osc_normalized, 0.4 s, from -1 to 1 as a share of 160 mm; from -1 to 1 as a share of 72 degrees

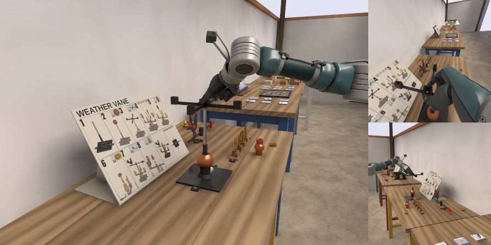R 783 -55 273, 64 20 -74, 31 -95 2, 9, tips 16 31 124, 15 64 125, 6 45 63, -10 43 56, -22 42 51. Base. Camera 274 556 429, 68 -68 -28, -71 -70 -2

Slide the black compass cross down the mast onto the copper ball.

[-0.003, 0.001, -0.160, 0.000, 0.000, 0.000, 1.00, 0.000, 0.000, 0.000, 0.000, 0.000, 0.000, 0.000, 0.000, 0.000, 0.000, 0.000, 0.000, 0.000, 0.000, 0.000, 0.000, 0.000, 0.000]
